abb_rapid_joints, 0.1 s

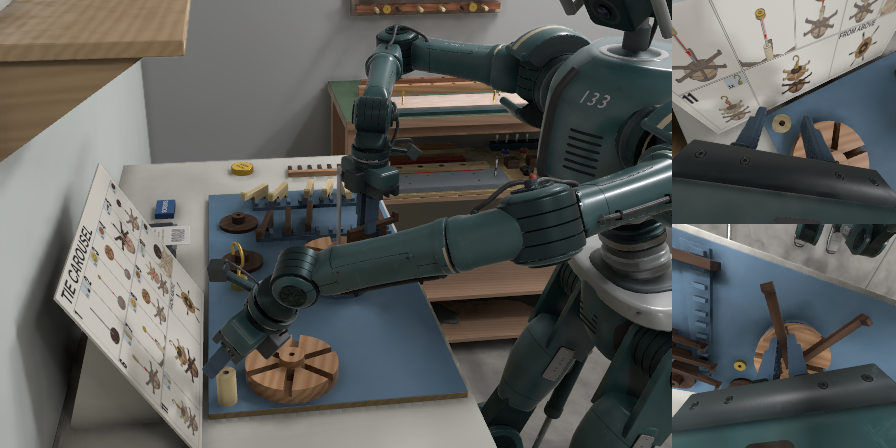R joints 90 53 -99 121 -96 81 -136, 389 -193 106, 4 1 -100, -41 91 0, 11. L joints 92 24 -118 57 -57 34 -25, 686 132 87, 43 -41 -80, -70 -72 -1, 48. Torso joints 439. Base. Camera 759 1068 756, -22 -87 -44, -97 24 1
T_ROB_R: MoveAbsJ [90.4,52.9,-98.6,120.9,-95.8,81.4,-135.6], vmax, fine, tool0;
T_ROB_R: g_MoveTo 10.9;
T_ROB_L: MoveAbsJ [92.3,23.8,-118.1,56.8,-56.9,34.1,-25.4], vmax, fine, tool0;
T_ROB_L: g_MoveTo 48.4;
Set_torso [439.5];
Set_base [0.0,0.0,0.0];

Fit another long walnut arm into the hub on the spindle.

T_ROB_R: MoveAbsJ [89.7,52.6,-98.8,120.0,-96.0,80.8,-135.7], vmax, fine, tool0;
T_ROB_R: g_MoveTo 0.0;
Set_base [-0.3,-0.2,0.0];
